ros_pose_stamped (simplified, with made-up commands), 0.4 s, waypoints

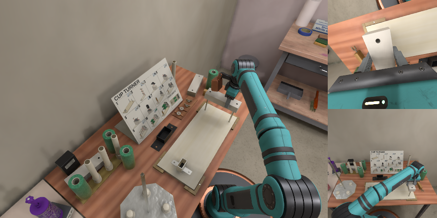R 178 -360 164, 0 0 -100, 30 95 0, 56. Base. Camera 300 450 948, 19 -63 -76, -95 -31 2
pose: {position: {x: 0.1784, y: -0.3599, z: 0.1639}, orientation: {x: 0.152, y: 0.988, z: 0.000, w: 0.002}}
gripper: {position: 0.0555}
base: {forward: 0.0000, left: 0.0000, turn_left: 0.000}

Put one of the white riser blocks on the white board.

pose: {position: {x: 0.1784, y: -0.3599, z: 0.1599}, orientation: {x: 0.147, y: 0.989, z: 0.001, w: 0.002}}
gripper: {position: 0.0456}
